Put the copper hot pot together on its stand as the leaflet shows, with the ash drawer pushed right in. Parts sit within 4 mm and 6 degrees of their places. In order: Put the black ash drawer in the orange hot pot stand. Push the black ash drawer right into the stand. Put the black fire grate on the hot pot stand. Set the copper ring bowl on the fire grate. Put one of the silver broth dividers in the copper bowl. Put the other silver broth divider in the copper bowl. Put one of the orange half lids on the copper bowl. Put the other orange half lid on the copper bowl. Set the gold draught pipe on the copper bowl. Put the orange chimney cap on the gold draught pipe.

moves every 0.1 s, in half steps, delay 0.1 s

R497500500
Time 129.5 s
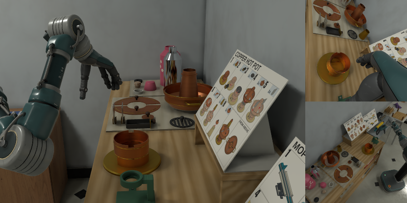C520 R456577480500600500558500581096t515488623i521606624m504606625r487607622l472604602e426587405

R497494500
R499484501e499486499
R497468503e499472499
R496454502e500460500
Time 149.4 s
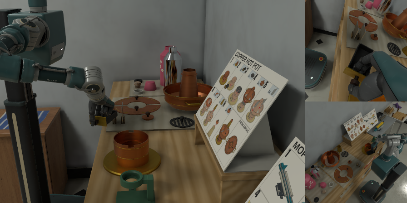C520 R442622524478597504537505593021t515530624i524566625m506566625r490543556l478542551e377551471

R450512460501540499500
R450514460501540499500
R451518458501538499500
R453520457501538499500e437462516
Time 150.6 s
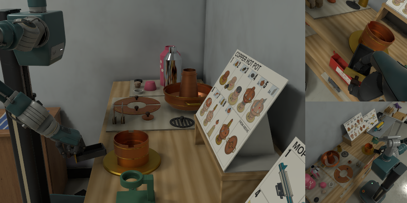C520 R424644499490597521592501538021t515530624i524566625m506566625r490543556l478542551e351537475

R521520503499502499500
hold
hold
hold
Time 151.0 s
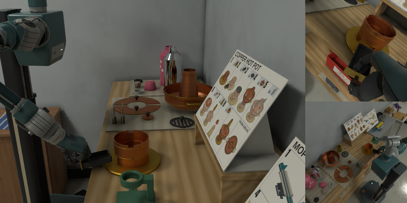C520 R428648498490597520593502537021t515530624i524566625m506566625r490543556l478542551e356541473

hold
hold
R502496504
R503496506
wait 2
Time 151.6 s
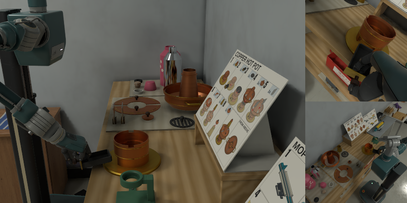C520 R428648499491598520593501537021t515530624i524566625m506566625r490543556l478542551e356541473

hold
R506502514499500504500
R511508524499500507500
R518508525499500507500
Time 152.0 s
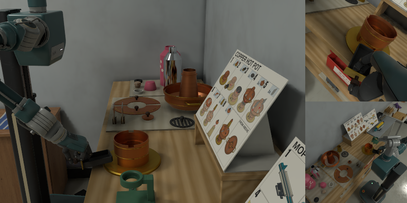C520 R429649500489597520593503537021t515530624i524566625m506566625r490543556l478542551e357541473

R523504516
R526500513
R525498512500502500500
R522496512500504500500
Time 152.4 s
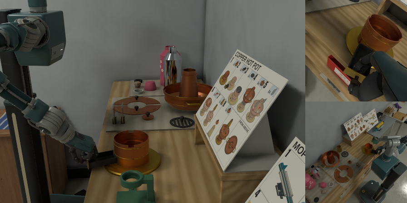C520 R434650503486597520593506537021t515530624i524566625m506566625r490543556l478542551e362544472

R516496509500506500500
R509498508500510500500
R503498506499512499500
R499496504499512499500
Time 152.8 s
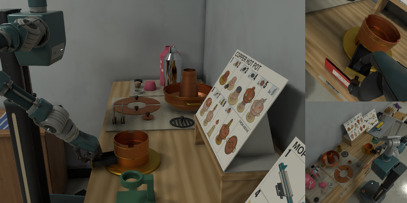C520 R437650504487597521595506532021t515530624i524566625m506566625r490543556l478542551e364545471

R497496503499512499500
R500498506500514500500
R500498508500514500500t504525491m500484492
R502498513500514500500
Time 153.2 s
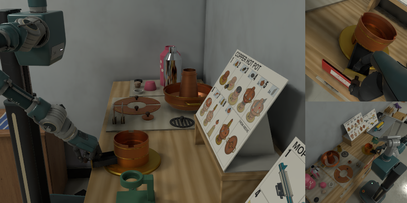C520 R437650504488597521597506523021t513529624i524565625m506566625r490543556l478542551e363544471

R502498515499514499500
R504498517499514499500
R502498518499514499500t506526491
R502498518500514500500
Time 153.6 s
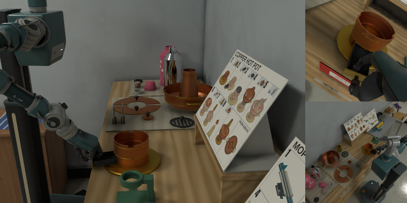C520 R437650507490597522599507514021t513529624i524564625m507566625r490543556l478542551e363544471

R502498518501514499500
R502500515499514499500
R505500515499512499500
R512498514
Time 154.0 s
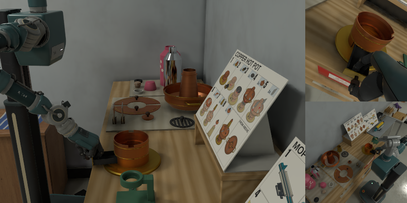C520 R438650510492597523600507505021t514529624i524565625m507566625r490543556l478542551e364545471

R520498513
R525498512500498500500
R526500510501496499500
R516498506500496497500
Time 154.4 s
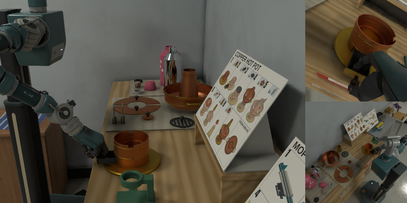C520 R442650512492597523600507505021t515529624i524565625m507566625r490543556l478542551e366547471

R506498503499498499500
hold
hold
hold
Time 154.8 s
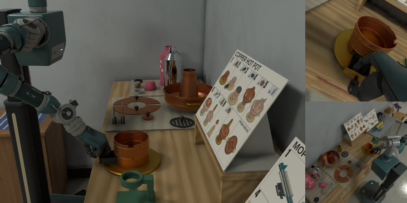C520 R444650513492597523600506506021t516529624i524565625m507565624r490543556l478542551e368548471

hold
R497500503
R494500503
hold
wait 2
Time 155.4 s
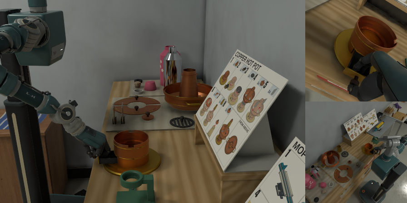C520 R444650513493597523600506506021t516529624i524565625m507565624r490543556l478542551e368548471

R500500503500500500500t503520493i498489496m499488495
Rt501507499i499496499m499496499
Rt500499500i500501500m500501500
Rt500499500m500501500
Rt500499500i500502500m501502500
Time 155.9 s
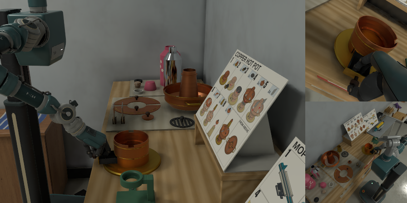C520 R444650513492597523600506506024t516527624i523566625m507566625r490543556l478542551e368548471

Rt500498500i500502500m500502500
Rt500496500i500504500m500504500r500499501l500499501
R497500503r500499502l500500503
Rr500498506l501498505
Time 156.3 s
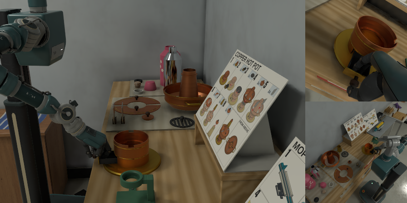C520 R444650513492597523600506506031t516524624i524570625m507570625r490543556l478541552e368548471

Rt499499500i500501500r500499504l501499503
R497496503m499500500r500499507l501498504
R497476503r500499505
R497452503r500499503l501499503
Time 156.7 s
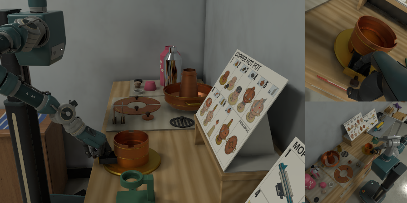C520 R444650512492597523600506506034t515522624i524571625m506571625r490541563l479539557e368548471

R490444505497500497500r500500502l500500502
R479452505491500495500
R465474503484500491500
R452492502478500488500
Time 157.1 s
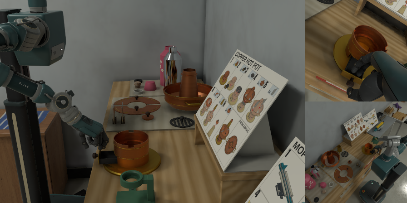C520 R441640512495598519600504506034t515522624i524571625m506571625r490540566l478539559e361543472

R448506504477500487500
R451516504477500487500
R463530505482500487500
R483546504491498489500
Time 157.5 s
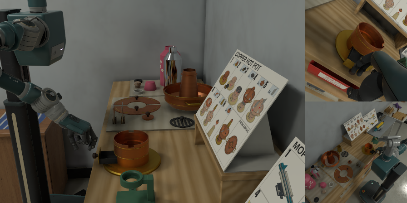C520 R431642512504600503600496506034t515522624i524571625m506571625r490540566l478539559e354541474

R503546503497498492500
R519530503500500494500
R529510504501500496500
R531502504500500497500
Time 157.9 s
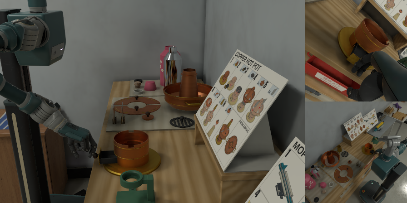C520 R433649513510600501599490506034t515522624i524571625m506570625r490540566l478539559e358545472

R531502504500500497500m501502501
R531500504500500497500
R533500506500500497500m501505502
R537500507500498497500i500503500
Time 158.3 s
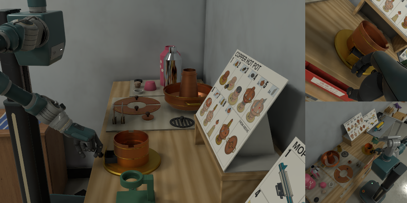C520 R438649512512599501599488505032t515522624i524569625m506568624r490540566l478539559e363547472

R536500508500498497500m501506502
R533498508500498497500
R523498507m501506501
R513498506
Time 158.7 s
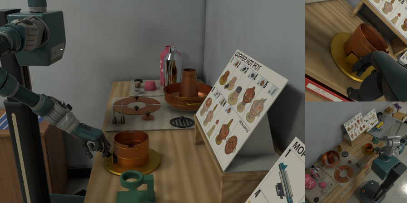C520 R445650513514599501599486506034t515522624i524572625m506571626r490540566l478539559e368549471

hold
Ri500500501
Rm501506501
R497490503m501507501
R485472502
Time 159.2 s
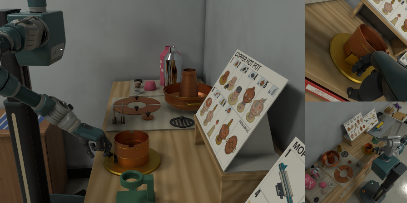C520 R446650513514599501599486506033t515522624i523571626m506570625r490540566l478539559e369549471

R481450494m501505501
R489428482m500499500
R510414471500504503500m499496499
R531414466500512506500m499495499
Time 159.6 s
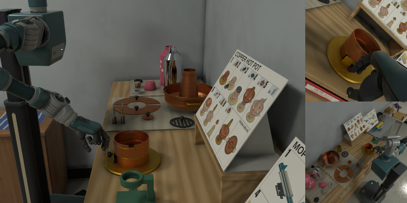C520 R444640511514599501599486506037t515522624i524571626m507576626r490540566l478539560e359545472

R557426468500518506500
R577444472500520508500
R590460479502522510500
R598474484502524510500
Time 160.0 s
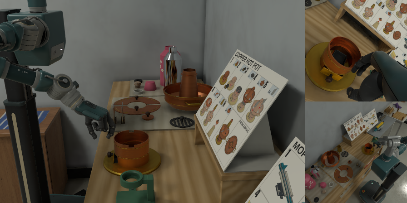C520 R454625504510599499599490495035t515522624i524571626m506571625r490540566l478539560e358543472

R601482487502522507500
R601486490500520506500
R597486491499514504500
R592486491
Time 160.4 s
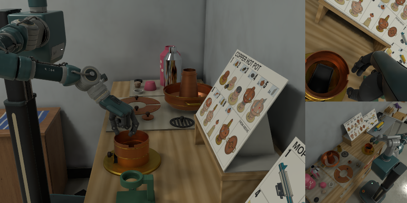C520 R475621500503600500598497480035t515522624i524571626m506571625r490540566l478539560e377549471

R575488492500502500500
R556490494
R532494497
hold
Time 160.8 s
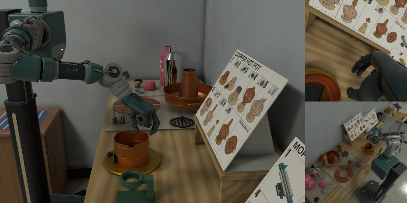C520 R491619498502600500597498477035t515522624i524571626m506571625r490540566l478539560e391553472

R500498503
R497498503
hold
B500500504
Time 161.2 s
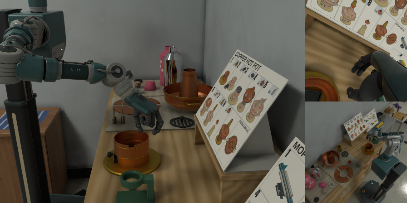C520 R493619498502600500597498477035t515522624i524571626m506571625r490540566l478539560e393553473

B499501513
B498503528
B497505543
B497507556
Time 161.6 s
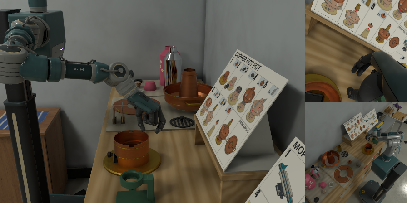C520 R496619503503600500598497481035t515522624i524571626m506571625r490540566l478539560e397553474

B496508565
B496508572
B495508576
B495508576
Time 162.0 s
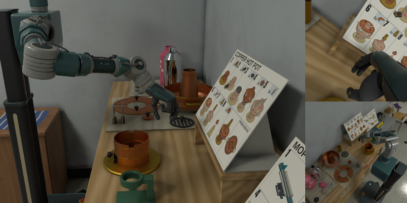C520 R510619531502600500600498499035t515522624i524571626m506571625r490540566l478539560e417553485

B495509574
B496508568
B496507560
B497505549
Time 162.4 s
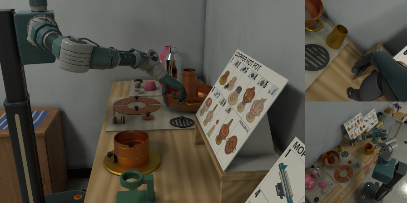C520 R519619567502600501598498520035t515522624i524571626m506571625r490540566l478539560e439553502

B498504536
B499502521
hold
hold
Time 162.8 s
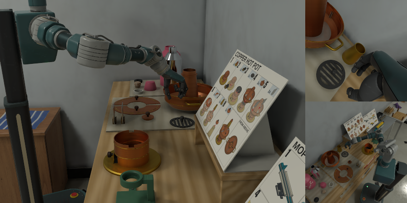C520 R521619586502600501595498531035t515522624i524571626m506571625r490540566l478539560e448553512

hold
hold
hold
hold
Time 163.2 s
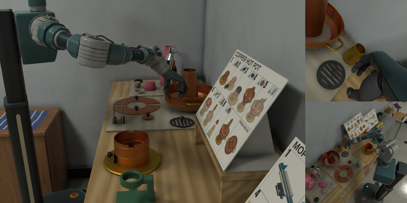C520 R521619586502600501595498531035t515522624i524571626m506571625r490540566l478539560e448553512

hold
R511514502500502500500t500499500i500501499m500501500
R526530504499506501500
R539546508500510503500i500501500
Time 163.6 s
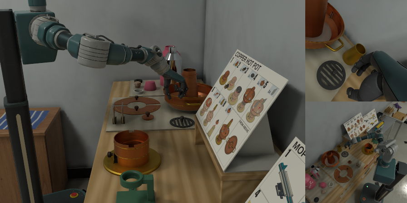C520 R522620586502600501595497530035t515522624i523571626m506571625r490540566l478539560e449554513

R543548509500510503500
R537542507499508501500
R526530504499506501500
R511514502
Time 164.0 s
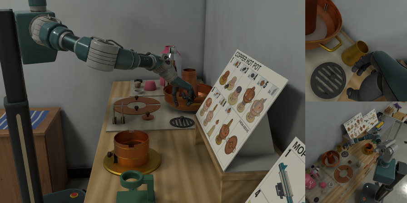C520 R531630588500600500597500524036t515521624i524573626m506572625r490541566l478539560e455558520

R501504501
hold
hold
R495514517
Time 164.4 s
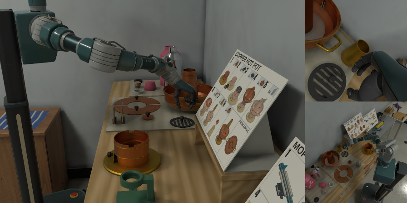C520 R533632588499600500597500523036t515521624i524573626m506572625r490540566l478539560e456559522

R490532532499498499500
R488548540
R489550539500498497500
R493548529
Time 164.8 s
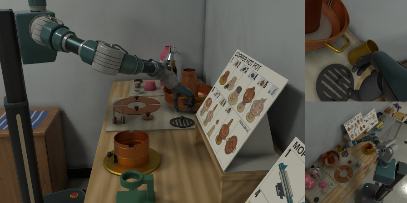C520 R531639594500600500597500524036t515521624i524573626m506572625r490540566l478539560e458562525

R495540517
R496534507e505510513
R496528502
R497516503
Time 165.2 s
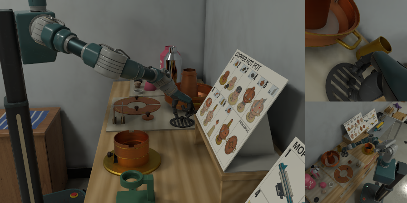C520 R531648597500600500597500524036t515521624i524573626m506572625r490541566l478539560e460567529

hold
hold
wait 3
R499498499
hold
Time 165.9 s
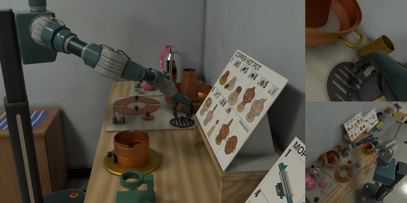C520 R531649597501600500597499524036t515521624i524573626m506572625r490541566l478539560e460568530

hold
hold
Rt500505500i500494500m500495500
hold
Rt500505500i500494500m500495500
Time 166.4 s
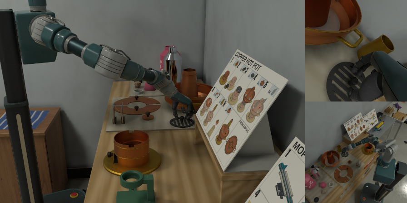C520 R531649597501600500597499524031t515523624i524569626m506570625r490540566l478539560e460568530

Rt500504500i500494500m500495500
Rt500504500i500494500m500495500
Rt500504500i500494500m500495500
Rt500504500i500494500m500495500
